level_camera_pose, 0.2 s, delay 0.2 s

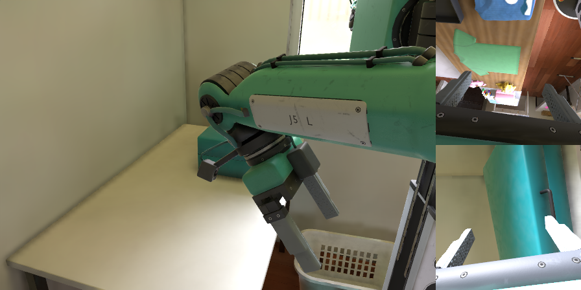R 415 392 1369, -65 49 58, 49 85 -18, 110. L 134 274 351, 54 79 -30, 47 1 88, 110. Base. Camera 1443, 0 40 92, 100 -1 0
R604598592435549558549585482110 L533568338554579470547501588110 B500500500

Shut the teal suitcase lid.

L534568336554579470549500587110
